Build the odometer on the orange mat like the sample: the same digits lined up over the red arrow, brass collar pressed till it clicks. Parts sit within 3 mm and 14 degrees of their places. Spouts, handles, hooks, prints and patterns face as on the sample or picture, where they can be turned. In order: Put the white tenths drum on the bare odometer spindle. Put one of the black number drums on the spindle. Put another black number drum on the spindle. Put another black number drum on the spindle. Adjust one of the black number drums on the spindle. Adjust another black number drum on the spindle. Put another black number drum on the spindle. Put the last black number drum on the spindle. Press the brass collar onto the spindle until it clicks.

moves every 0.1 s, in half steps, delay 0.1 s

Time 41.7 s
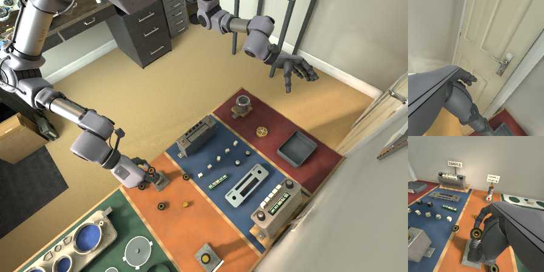C560 R441666312536588531558504419013t515525608i522563610m505543569r489540561l473539556e349600368 L578646386538558428411501454096t515512623i526395624m505394625r484394622l460398603e495631480

hold
hold
hold
R501502498
R501506498502500501500
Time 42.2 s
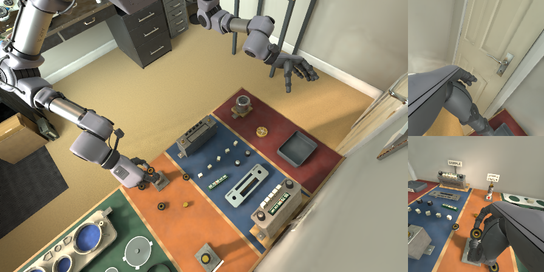C560 R440667312536588531558505419013t515525608i522563610m505543569r489540561l473539556e349600368 L578646386538558428411501454096t515512623i526395624m505394625r484394622l460398603e495631480

R503508500503500502500
R502510501503500502500
R500510500
R500512500
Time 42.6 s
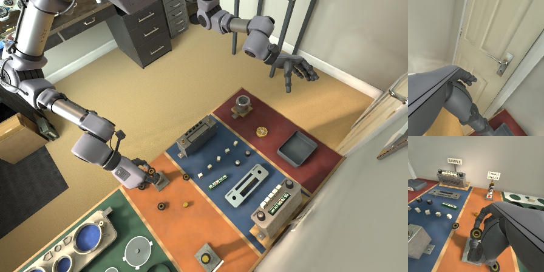C560 R441669312535588532558507419013t515525608i522563610m505543569r489540561l473539556e350602368 L578646386538558428411501454096t515512623i526395624m505394625r484394622l460398603e495631480

R500514500
R500518500
R500524500
R500530500
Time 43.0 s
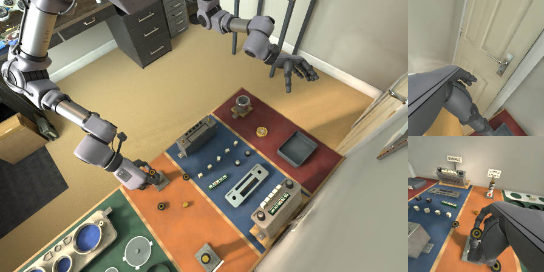C560 R441672312535588532558507419013t515525608i522563610m505543569r489540561l473539556e352604370 L578646386538558428411501454096t515512623i526395624m505394625r484394622l460398603e495631480

R500534500
R500532500
R500522500
R500514500
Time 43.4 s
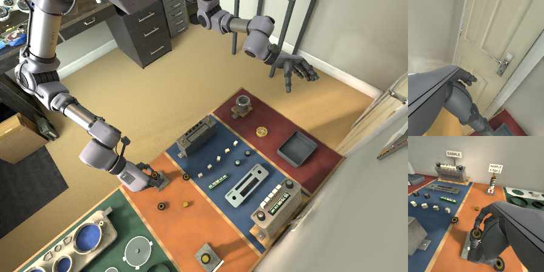C560 R441679312535588532558507419013t515525608i522563610m505543569r489540561l473539556e357609373 L578646386538558428411501454096t515512623i526395624m505394625r484394622l460398603e495631480

hold
hold
hold
hold
hold
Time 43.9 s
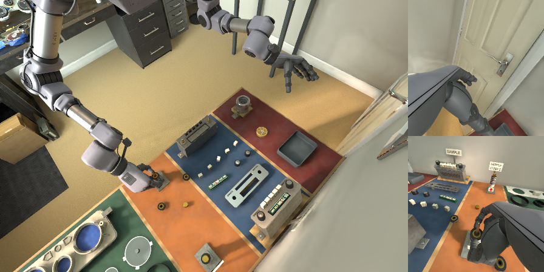C560 R441680312535588532558507419013t515525608i522563610m505543569r489540561l473539556e358611374 L578646386538558428411501454096t515512623i526395624m505394625r484394622l460398603e495631480

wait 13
R499502502t501502499m500500499l500500499
Rt501501500i500499500
R500502500t500499500i500501500m500500501l500500501
R500502500m500500501l500500501
Rt499498500
R500500500i500501500
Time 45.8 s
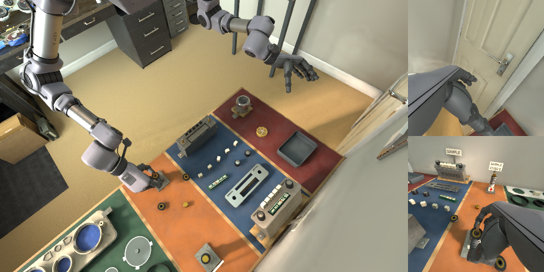C560 R441681312535588532558507419014t516525608i522565610m505543570r489540561l473539556e358611374 L578646386538558428411501454096t515512623i526395624m505394625r484394622l460398603e495631480

R498490499t500497500i500503500
R500476497t500494500i501508499m500500501r500500501
R496460492500506500500i501509499m500500503r500500503l500499502
R495450484500514500500t500497500i500506500m500500503r500500504
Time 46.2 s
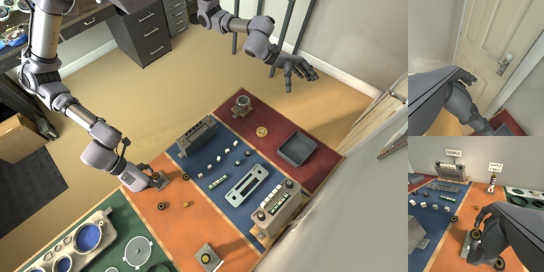C560 R440678312535588532558507419019t515521608i523568610m505543570r489540561l473539556e356609373 L578646386538558428411501454096t515512623i526395624m505394625r484394622l460398603e495631480

R492454474499524502500t501500500m500500503l500499503
R494464465499532502500t500501500r500500502
R495478456498534499500t500501500
R497490450498536499500m500500501
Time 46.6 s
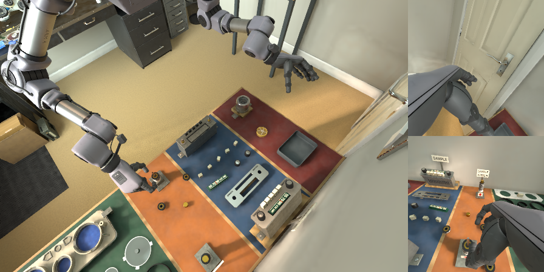C560 R439669306539589526544507410025t516519608i523574610m505543573r489540565l473537559e351604370 L578646386538558428411501454096t515512623i526395624m505394625r484394622l460398603e495631480

R503506450498538499500
R509522454498538499500
R512538464498538499500
R508548473499538502500
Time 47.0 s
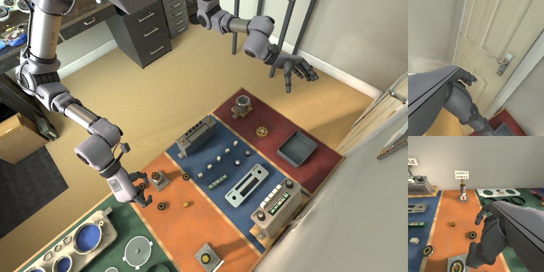C560 R440669295545588514518506402025t515519608i523574610m505543574r489540566l473537559e358611373 L578646386538557428411501454096t515512623i526395624m505394625r484394622l460398603e495631480

R503552480499536502500
R499552484498534499500
R498554486498530499500
R498554489499524502500
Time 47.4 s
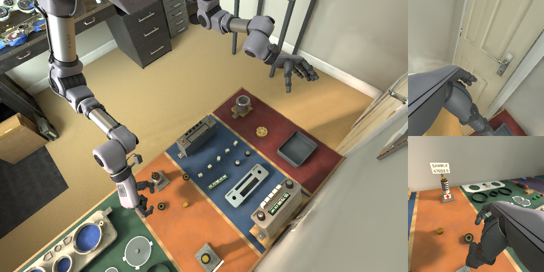C560 R440680290547588501492505400025t515519608i523574610m505543574r489540566l473537559e372622380 L578646386538557428411501454096t515512623i526395624m505394625r484394622l460398603e495631480

R503544492499514502500
R504534495
R502518497
R501506498
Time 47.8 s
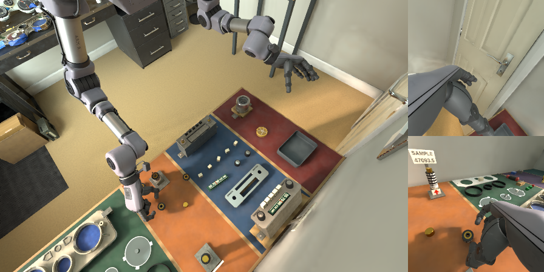C560 R441690288547588495480505402025t515519608i523574610m505543574r489540566l473537559e381626382 L578646386538558428411501454096t515512623i526395624m505394625r484394622l460398603e495631480

hold
hold
hold
R508504499
R517508498
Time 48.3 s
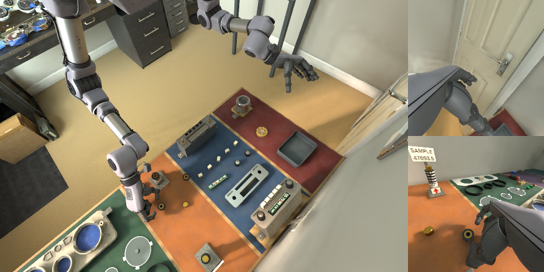C560 R441690287546588495480505402025t515519608i523574610m505543574r489540566l473537559e382626382 L578646386538558428411501454096t515512623i526395624m505394625r484394622l460398603e495631480

R521510498
R518514499
R511514498
R504512498
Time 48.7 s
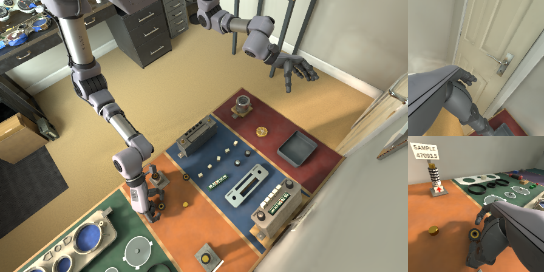C560 R445693287546588495480505402025t515519608i523574610m505543574r489540566l473537559e387628382 L578646386538558428411501454096t515512623i526395624m505394625r484394622l460398603e495631480

R500506500
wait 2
R500502500t500502501i500498500
R500504500t500505500i500495500
hold
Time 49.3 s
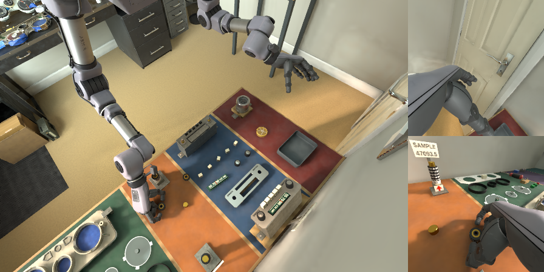C560 R445694287546588495480505402024t516520608i523573610m505543574r489540566l473537559e388628381 L578646386538558428411501454096t515512623i526395624m505394625r484394622l460398603e495631480

Ri500495500
Ri499495500
Ri499495500
Rt499502501i499495500
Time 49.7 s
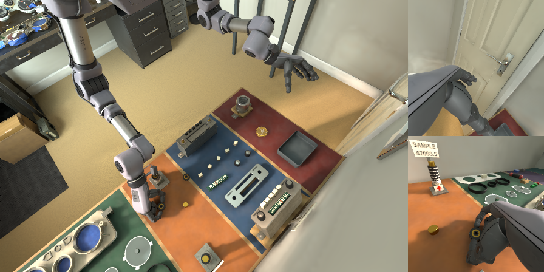C560 R445694287546588495480505402017t516523608i523566610m505543574r489540566l473537559e388628381 L578646386538558428411501454096t515512623i526395624m505394625r484394622l460398603e495631480

R500500500t499503501i499495500
R500492500t499501501i500499500
R500478503t500501499i500498498m500500499r500500499l500500499
R501452508i500499498m500500497r500500498l500500498
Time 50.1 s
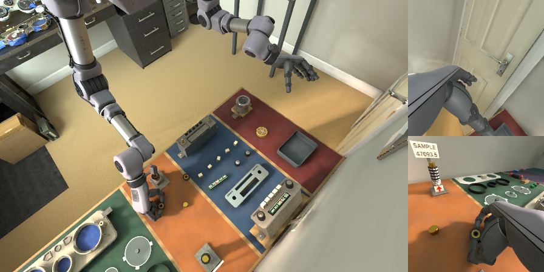C560 R445693287546588495480505402015t515524609i522563610m505543574r489540566l473537559e387628381 L578646386538558428411501454096t515512623i526395624m505394625r484394622l460398603e495631480

R501432516t501504499i500496499r500500497
R502422534501508498500i500497500m500500497r500500497l500500498
R500416553501516498500m500500497l500501498
R492424567500520500500r500501498
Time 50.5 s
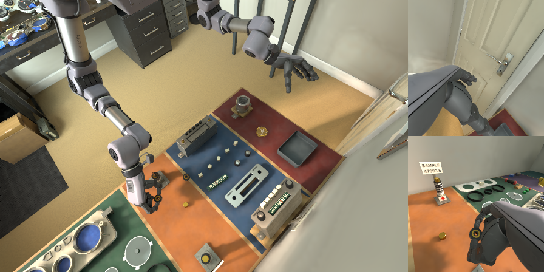C560 R445678292547588493476505403013t516525609i522563610m505543571r489540562l473538557e382626385 L578646386538557428411501454096t515512623i526395624m505394625r484394622l460398603e495631480

R484434571498522499500
R480456567498516499500
R479478564501510498500
R485500546
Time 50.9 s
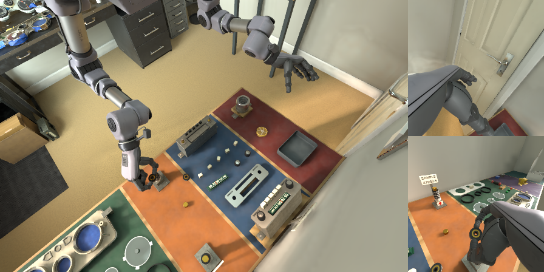C560 R442665307546588486464504407013t516525609i522563610m505543569r488541561l473538556e379625400 L578646386538558428411501454096t515512623i526395624m505394625r484394622l460398603e495631480

R491512528
R496512512
hold
hold
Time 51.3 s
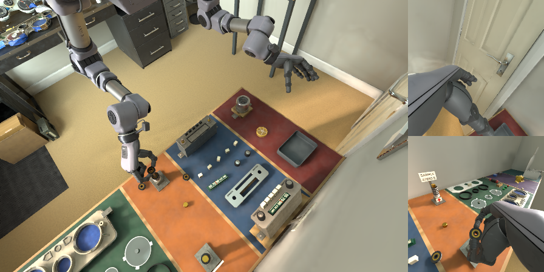C560 R440667312546588486463505407013t516525609i522563610m505543569r488541561l473538556e378623407 L578646386538558428411501454096t515512623i526395624m505394625r484394622l460398603e495631480

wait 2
R500502500502496501500
R500504497502494501500
R500506497503492502500
R500506497503490502500
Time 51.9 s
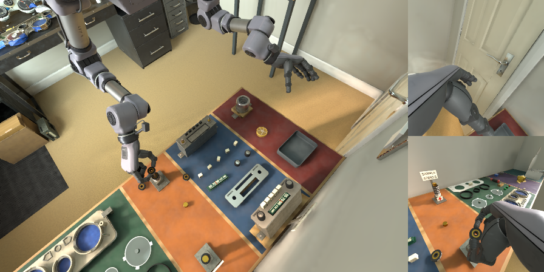C560 R440668312546588488465506407013t516525609i522563610m505543569r488541561l473538556e377623406 L578646386538558428411501454096t515512623i526395624m505394625r484394622l460398603e495631480

R500508497502492501500
R498510499
R500512500
R502514501
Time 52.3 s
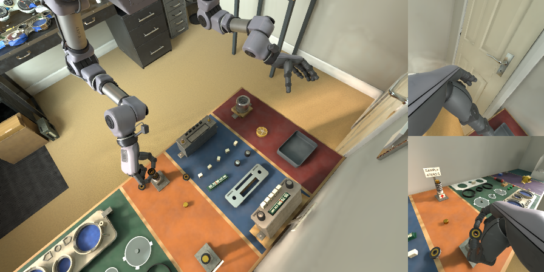C560 R440669311545589492470507405013t516525609i522563610m505543569r488541561l473538556e376622404 L578646386538558428411501454096t515512623i526395624m505394625r484394622l460398603e495631480

R500518500
R500522500
R500526500
R500528500
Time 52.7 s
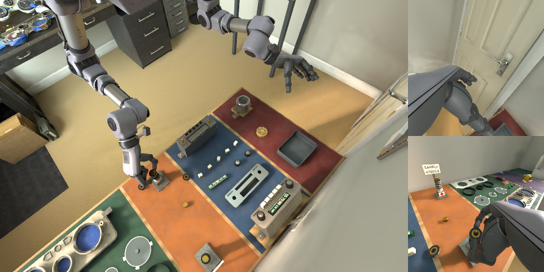C560 R440673311545589492470507405013t516525609i522563610m505543569r488541561l473538556e377623405 L578646386538558428411501454096t515512623i526395624m505394625r484394622l460398603e495631480

R500524500
R500516500
hold
hold
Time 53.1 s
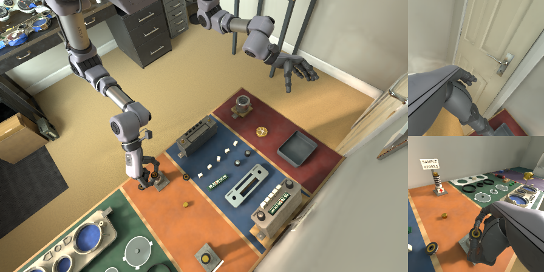C560 R440678311545589492469507405013t516525609i522563610m505543569r488541561l473538556e378623405 L578646386538558428411501454096t515512623i526395624m505394625r484394622l460398603e495631480

hold
R500502500t500502499i500498499
Rt500501500i500499500
R500502500t500499500i500501500
hold
Rt500498500i500501500
Ri500501500
R497492500t500496500i500503500
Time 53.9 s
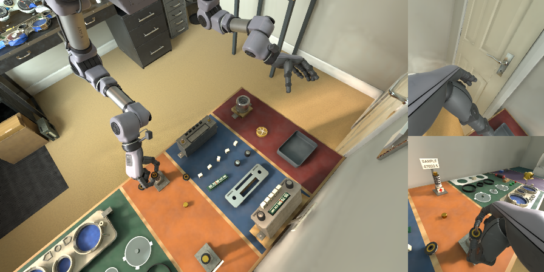C560 R440679311545589492469507405015t516524609i522565610m505543569r488541561l473538556e378623405 L578646386538558428411501454096t515512623i526395624m505394625r484394622l460398603e495631480

R491488498t500494500i501508499m500500502r500500502l500500501
R475498496i501508499m500500503r500499503l500499502
R459516494500498500500t500498500m500500504r500499504l500499503
R446532492500492500500t500501500i500502500m500500503r500499503
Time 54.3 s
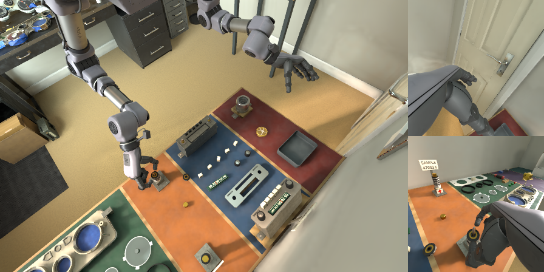C560 R438677311545589492469507405024t516518609i523571610m505543571r489541562l473538557e375622404 L578646386538557428411501454096t515512623i526395624m505394625r484394622l460398603e495631480

R440538490498484499500
R438538483497484498500m500500501r500500501l500500501
R440534480496490499500
R458530483
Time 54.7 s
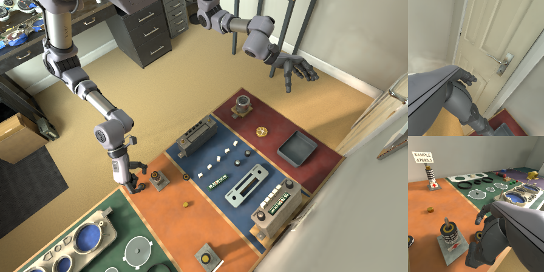C560 R425685309547588495478506403024t516519609i523573609m505543573r489540565l473537559e361615397 L578646386538558428411501454096t515512623i526395624m505394625r484394622l460398603e495631480

R476526489500498500500
R492516494
R500506497
hold
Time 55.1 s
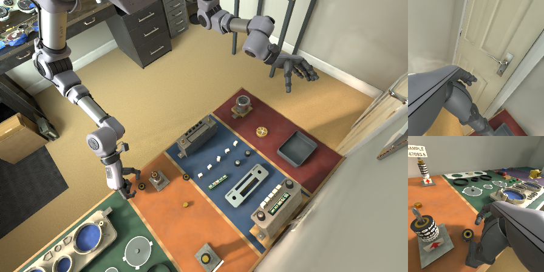C560 R419690306547588495481505402024t516519609i523573609m505543574r489540566l473537559e358613393 L578646386538558428411501454096t515512623i526395624m505394625r484394622l460398603e495631480

hold
hold
R502492501
R506482505
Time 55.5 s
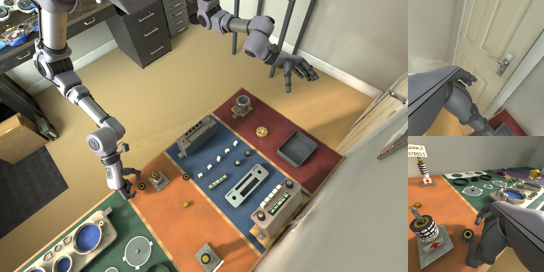C560 R419690306547588495480505402024t516519609i523573609m505543574r489540566l473537559e359613393 L578646386538558428411501454096t515512623i526395624m505394625r484394622l460398603e495631480

R517468508
R530454513
R542444521499496492500
R549438524499492482500
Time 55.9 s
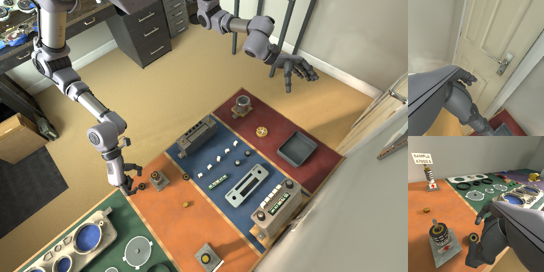C560 R424682308547588495481505402024t516519609i523573609m505543574r489540566l473537559e357612394 L578646386538557428411501454096t515512623i526395624m505394625r484394622l460398603e495631480

R548440519500490477500
R548444509501490476500
R542458501502492481500
R536470499501494488500
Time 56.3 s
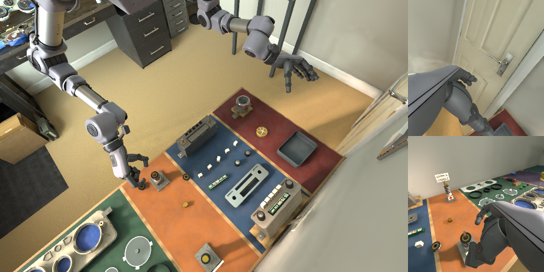C560 R435670312561579499488507401024t516519609i523573609m505543574r489540566l473537559e355610396 L578646386538558428411501454096t515512623i526395624m505394625r484394622l460398603e495631480

R527486500500496493500
R517498500
R507502500
R501502498
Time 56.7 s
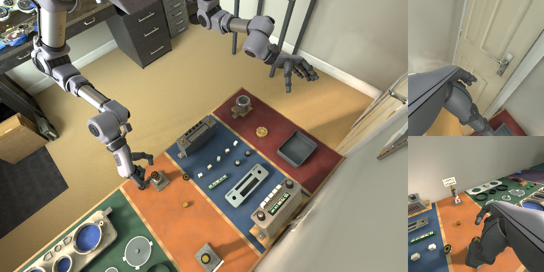C560 R440667312564577500491508401024t516519609i523573609m505543574r489540566l473537559e357612396 L578646386538558428411501454096t515512623i526395624m505394625r484394622l460398603e495631480

hold
hold
hold
R500508500
R500520500
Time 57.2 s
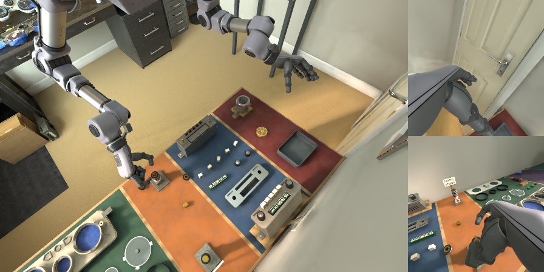C560 R440667312564577500491508401024t516519609i523573609m505543574r489540566l473537559e357612396 L578646386538558428411501454096t515512623i526395624m505394625r484394622l460398603e495631480

R502536501
R500548503
R499552502500502500500
R500550500
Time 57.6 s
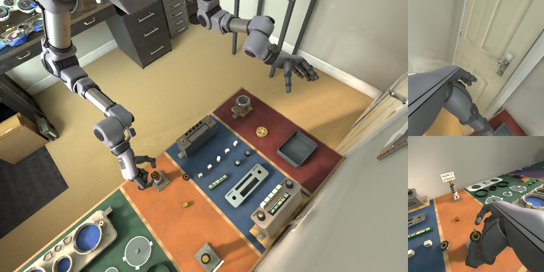C560 R440675312564577500491508401024t516519609i523573609m505543574r489540566l473537559e362615398 L578646386538558428411501454096t515512623i526395624m505394625r484394622l460398603e495631480

R500538500
R500526500
R498514499
hold
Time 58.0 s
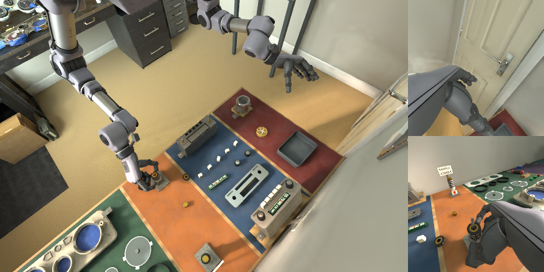C560 R440683312564577500490508401024t516519609i523573609m505543574r489540566l473537559e367618399 L578646386538558428411501454096t515512623i526395624m505394625r484394622l460398603e495631480

hold
R500500500
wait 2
Rt500504500i500497500
R500502500t500505500i500495500
hold
Ri500495500
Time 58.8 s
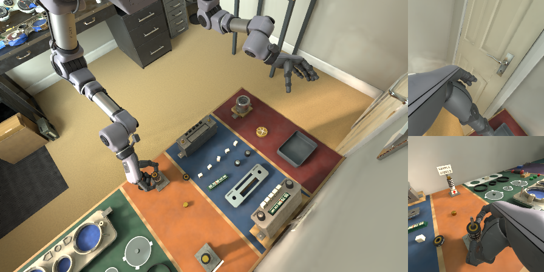C560 R440683312564577500490508401019t516523609i523570609m505543574r489540566l473537559e367618399 L578646386538558428411501454096t515512623i526395624m505394625r484394622l460398603e495631480

Ri500495500
Rt500501500i500495500
Rt499502500i499495500
Rt499503500i500499500
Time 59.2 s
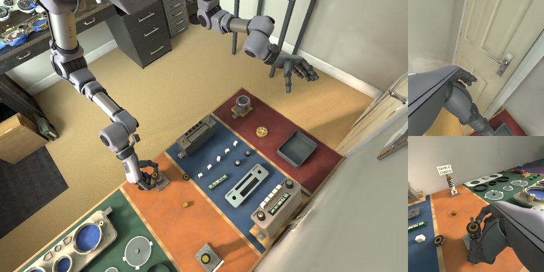C560 R440683312564577500490508401014t516525609i523565610m505543574r489540566l473537559e367618399 L578646386538558428411501454096t515512623i526395624m505394625r484394622l460398603e495631480

R500498500t500499500
R500496500t501501499i500498499m500500499r500500499l500500499
R500494500500502500500m500500497r500500497l500500498
R502496501500506500500t500502499i500496499l500500497
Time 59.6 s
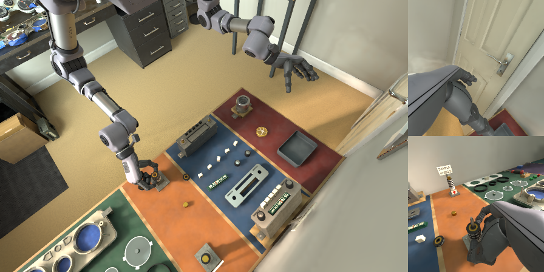C560 R440683312564577500490508401014t516525609i522564610m505543573r489540565l473537559e367618399 L578646386538558428411501454096t515512623i526395624m505394625r484394622l460398603e495631480

R500498503500512500500t500503499m500500497r500500497
R500500503500520500500m500500498r500501498l500501498
R500500503500526500500
R502500504500528500500
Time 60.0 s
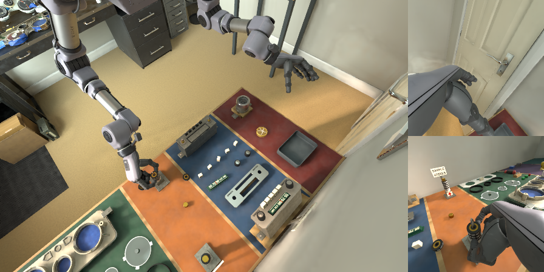C560 R440682312564577493479508403013t516526608i522564610m505543570r489541562l473538556e369619402 L578646386538557428411501454096t515512623i526395624m505394625r484394622l460398603e495631480

R500500503498524499500
R500500503498518499500
R500502503500512500500
hold
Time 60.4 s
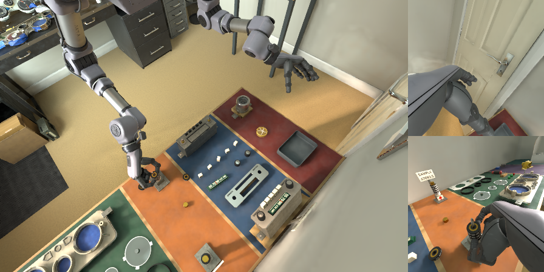C560 R440682312562576482464508407013t515526608i522564610m505543569r488541561l473538556e374621407 L578646386538557428411501454096t515512623i526395624m505394625r484394622l460398603e495631480

R500504500500502500500
R499504502
hold
R500502500
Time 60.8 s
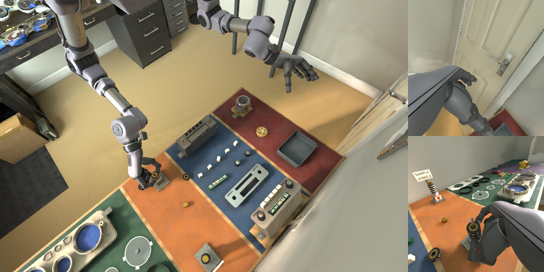C560 R440683312562576481462508408013t515526608i522564610m505543569r488541561l473538556e375621407 L578646386538557428411501454096t515512623i526395624m505394625r484394622l460398603e495631480

hold
hold
hold
R500500503500510500500
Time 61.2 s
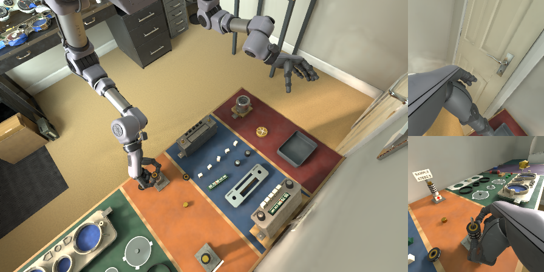C560 R440683312562576481462508408013t515526608i522564610m505543569r488541561l473538556e375621407 L578646386538558428411501454096t515512623i526395624m505394625r484394622l460398603e495631480

R500500503500516500500
R502500501500512500500
hold
hold
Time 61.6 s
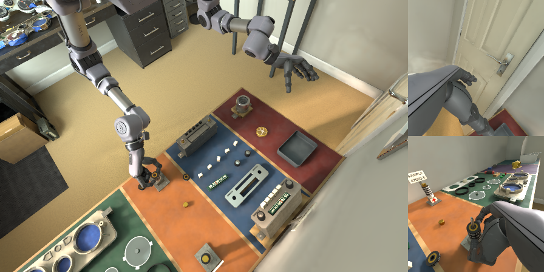C560 R440683312560576476455508411013t515526608i522564610m505543569r488541561l473538556e378622409 L578646386538557428411501454096t515512623i526395624m505394625r484394622l460398603e495631480

Rt500501500m500500499
R500502500i500499499m500500499
Rt500499500i500501500m500500501
Rm500500501
